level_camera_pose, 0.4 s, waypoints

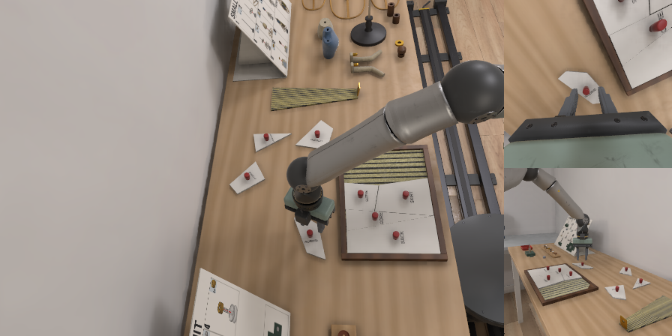R -21 1004 551, 1 100 1, 86 0 -50, 38. Base. Camera 1062, -14 80 59, 99 17 0
R495751388501600501586500450038 B500500500

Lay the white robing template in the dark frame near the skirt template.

R493753386500600500586500450038
